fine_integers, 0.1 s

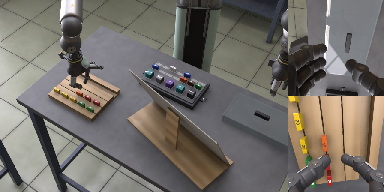R 541 -475 953, -8 3 -100, -88 46 8, 15, tips 0 -17 145, 23 102 129, 0 15 147, -23 102 129. L 587 277 1056, -6 3 -100, 89 -45 -7, 29, tips 0 24 145, 23 -23 147, 0 -23 147, -23 -23 147. Base. Camera 1553 -99 2075, -65 -8 -76, -11 99 -1
54133,-47478,95270,15969,-26442,-1011,1469,0,-1711,14471,2303,10225,12937,0,1528,14658,-2303,10215,12905,58735,27662,105576,-26237,-16124,539,2946,0,2421,14479,2303,-2295,14692,0,-2295,14692,-2303,-2295,14691,0,0,0

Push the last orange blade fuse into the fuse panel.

54978,-49308,93531,15959,-26452,-907,1511,0,-1754,14485,2303,10210,12962,0,1529,14637,-2303,10179,12917,58742,27680,105563,-26241,-16129,553,2977,0,2464,14490,2303,-2330,14701,0,-2330,14700,-2303,-2330,14700,2,7,3
